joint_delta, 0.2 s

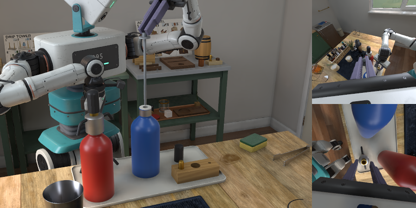R joints 88 44 -76 122 -86 100 30, 370 -156 118, 2 1 -100, 74 -67 1, 46. L joints 102 14 -37 74 -82 96 -7, 471 -35 490, 16 -76 -63, -98 -20 -1, 12. Torso joints 396. Base. Camera 1322 -760 700, -69 62 -37, 67 74 0

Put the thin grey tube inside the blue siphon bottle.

R487505492499496498483500 L500499499498502502498496 B500500500
